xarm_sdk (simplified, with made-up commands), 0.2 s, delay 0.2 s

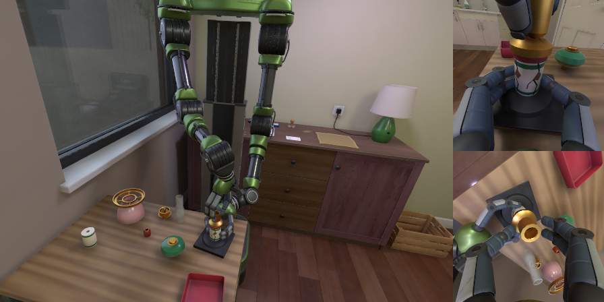R 549 86 890, 24 -15 -96, 83 -48 28, 41, tips 0 -30 146, 12 29 147, -12 28 146. L 547 83 801, 97 -18 -16, -18 -98 -1, 33, tips 0 24 144, 12 -26 146, -12 -25 146. Base. Camera 1175 179 1420, -91 -11 -41, -14 99 6
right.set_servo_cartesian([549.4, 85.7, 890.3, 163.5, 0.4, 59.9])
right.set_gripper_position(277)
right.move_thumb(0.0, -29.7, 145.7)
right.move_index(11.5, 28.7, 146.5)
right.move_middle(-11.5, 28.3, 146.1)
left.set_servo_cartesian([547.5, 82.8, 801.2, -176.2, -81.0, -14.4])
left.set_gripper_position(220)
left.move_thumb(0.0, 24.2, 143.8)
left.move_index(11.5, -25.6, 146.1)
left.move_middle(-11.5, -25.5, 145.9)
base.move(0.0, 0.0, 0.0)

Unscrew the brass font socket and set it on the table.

right.set_servo_cartesian([551.8, 86.7, 889.4, 163.6, -0.2, 6.4])
right.set_gripper_position(281)
right.move_thumb(0.0, -29.6, 145.8)
right.move_index(11.5, 28.8, 146.5)
left.set_servo_cartesian([545.4, 83.8, 792.7, -178.3, -80.0, -12.1])
left.set_gripper_position(119)
left.move_thumb(0.0, 1.6, 135.2)
left.move_index(11.5, -4.9, 139.9)
left.move_middle(-11.5, -5.0, 139.4)
